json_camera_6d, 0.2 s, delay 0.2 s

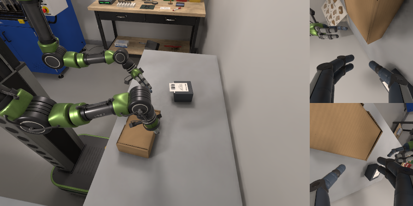R -12 71 728, 5 6 100, -37 -93 7, 74, tips 0 -46 145, 12 45 147, -12 45 146. L -33 -76 868, 61 75 -25, 18 18 97, 34, tips 0 26 145, 12 -25 147, -12 -25 147. Base. Camera 753, 0 -66 -75
{"right": {"position": [-0.012, 0.071, 0.728], "rotation": [-0.929, 0.370, 0.021, -0.368, -0.927, 0.070], "gripper": 0.074, "thumb": [0.000, -0.046, 0.145], "index": [0.012, 0.045, 0.147], "middle": [-0.012, 0.045, 0.146]}, "left": {"position": [-0.033, -0.076, 0.868], "rotation": [-0.769, 0.639, 0.027, 0.182, 0.179, 0.967], "gripper": 0.034, "thumb": [0.000, 0.026, 0.145], "index": [0.012, -0.025, 0.147], "middle": [-0.012, -0.025, 0.147]}, "base": [0.000, 0.000, 0.000]}

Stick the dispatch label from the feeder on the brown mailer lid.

{"right": {"position": [-0.012, 0.071, 0.727], "rotation": [-0.929, 0.370, 0.021, -0.368, -0.927, 0.070], "gripper": 0.074, "thumb": [0.000, -0.046, 0.146], "index": [0.012, 0.045, 0.147], "middle": [-0.012, 0.045, 0.146]}, "left": {"position": [-0.001, -0.099, 0.897], "rotation": [-0.630, 0.732, -0.261, 0.048, 0.373, 0.927], "gripper": 0.035, "thumb": [0.000, 0.027, 0.145], "index": [0.012, -0.025, 0.147], "middle": [-0.012, -0.026, 0.147]}, "base": [0.000, 0.000, 0.000]}
